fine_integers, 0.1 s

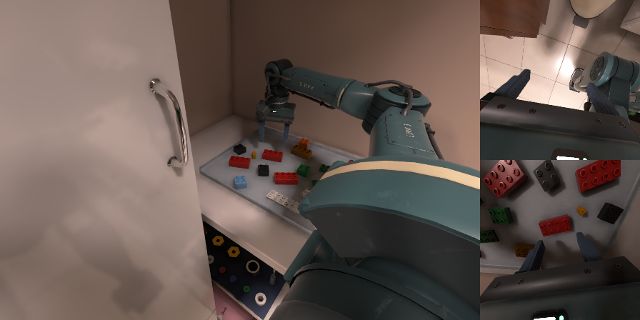R 403 -611 843, -1 -1 -100, 94 35 -1, 63. L 133 283 528, 0 13 -99, 13 -98 -13, 110. Base. Head -50 36. Camera 85 -67 1208, 52 -62 -58, -77 -64 0
40281,-61083,84314,-17873,-25834,239,6264,13310,28287,52818,-30043,-1981,-70,11000,0,0,0,-8716,6235

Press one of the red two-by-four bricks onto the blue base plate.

38993,-59567,83714,-17612,-25941,71,6264,13320,28284,52818,-30042,-1980,-67,11000,-16,-1,-2,-8701,6241
